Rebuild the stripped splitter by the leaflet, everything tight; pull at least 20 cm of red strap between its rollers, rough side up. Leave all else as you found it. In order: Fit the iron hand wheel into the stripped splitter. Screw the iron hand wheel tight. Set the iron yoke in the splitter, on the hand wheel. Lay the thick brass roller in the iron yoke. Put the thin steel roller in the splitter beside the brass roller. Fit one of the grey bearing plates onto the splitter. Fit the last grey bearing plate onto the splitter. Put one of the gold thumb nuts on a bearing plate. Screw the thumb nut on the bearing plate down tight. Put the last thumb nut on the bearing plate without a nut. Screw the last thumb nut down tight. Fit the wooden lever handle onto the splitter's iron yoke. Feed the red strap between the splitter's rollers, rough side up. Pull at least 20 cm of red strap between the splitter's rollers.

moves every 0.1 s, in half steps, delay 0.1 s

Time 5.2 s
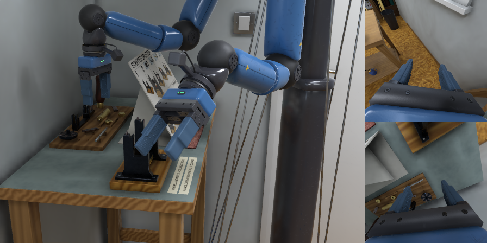C518 R440586553500600500458500409075e504544599 L489571423451557434430518569066e564556524

hold
hold
hold
R486500516500484500500
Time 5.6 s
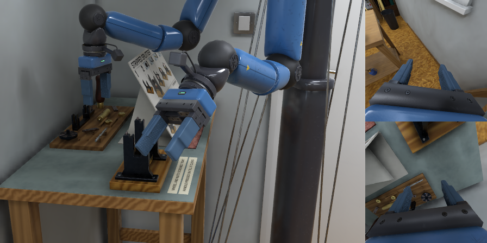C518 R440586553500600500458500409075e504544599 L490571422451557434430518569066e564556524

R468500534499464502500
R448500552499444504500
R437500565500428506500
R434500568500424506500
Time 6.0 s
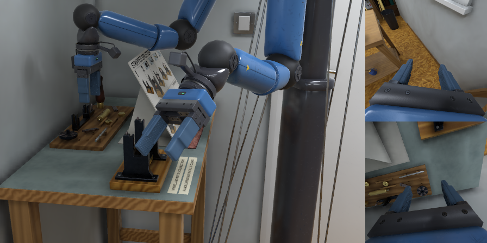C518 R432586561498600499489499401075e501544601 L490571422451557434430518569066e564556524

R437500565500430506500
R455498548502448506500
R475498528501468504500
R487498512501484502500
